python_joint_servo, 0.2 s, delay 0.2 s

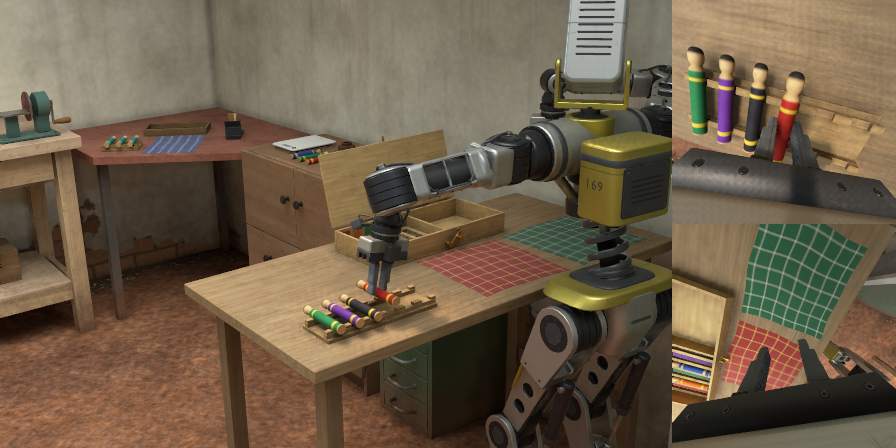R joints 106 55 -93 122 -77 94 -63, 358 -199 241, 0 0 -100, -77 -64 0, 40. L joints 95 96 -121 130 -117 79 -136, 258 413 59, -2 20 -98, 8 -98 -20, 20. Torso joints 423. Base. Camera -1274 1376 833, 83 -46 -32, -50 -86 -4
right.servo_j([1.858, 0.966, -1.632, 2.137, -1.341, 1.635, -1.093])
right.gripper.move(0.040)
left.servo_j([1.652, 1.678, -2.111, 2.274, -2.042, 1.372, -2.367])
left.gripper.move(0.020)
torso.move(0.423)
base.move(0.000, 0.000, 0.000)

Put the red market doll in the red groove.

right.servo_j([1.858, 0.966, -1.632, 2.137, -1.342, 1.635, -1.094])
left.servo_j([1.707, 1.485, -1.971, 2.191, -1.838, 1.471, -2.313])
left.gripper.move(0.010)
